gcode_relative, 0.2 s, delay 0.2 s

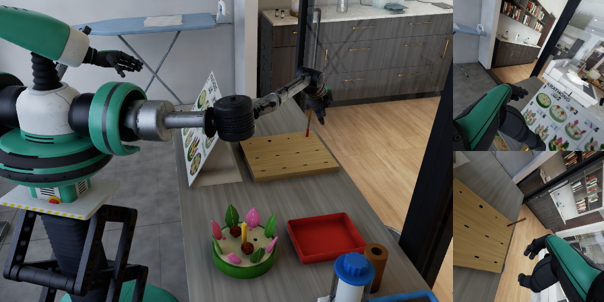R 448 -709 232, 6 -37 -93, 99 13 1, 38, tips 15 20 124, 24 73 126, 6 73 125, -10 41 66, -22 39 60. L 503 8 325, -12 -85 -51, -99 13 2, 96, tips 15 12 123, 21 -106 124, 4 -106 125, -13 -107 122, -28 -104 102. Base. Camera -780 -726 867, 81 23 -54, 26 -96 -3

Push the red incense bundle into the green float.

T1 G91 G1 X0.0 Y0.0 Z0.0 A0.0 B0.0 C0.0 S38.6
M100 (base) 14.5 -3.9 4.2
